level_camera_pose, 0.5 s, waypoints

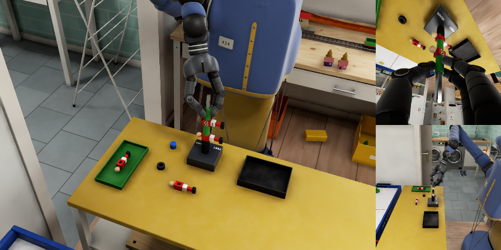R 72 820 988, 16 86 -49, 95 1 32, 10, tips 0 -17 177, 15 17 179, -15 15 178. Camera 1042, 1 67 74, 100 -2 0
R518705497516586451595501532010t500500500i500500500m500500500

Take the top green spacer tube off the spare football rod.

R518701497516586451595501532000t500512496i500490496m500494497
